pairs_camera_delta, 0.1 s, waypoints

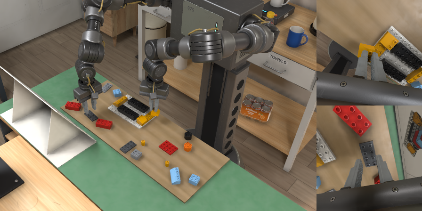R -291 13 1660, -2 75 66, -74 43 -51, 29. L -18 9 1622, -2 75 66, -96 -20 19, 9. Base. Camera 1172, 3 -75 -66

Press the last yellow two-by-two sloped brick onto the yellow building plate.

R: position x=+0 y=+0 z=+0 rotation rx=-0.1 ry=+0.1 rz=+0.1 grip=+1 | L: position x=-12 y=-16 z=+32 rotation rx=+0.0 ry=+13.5 rz=+11.8 grip=-9 | base forward=+0 left=+0 turn_left=+0.0
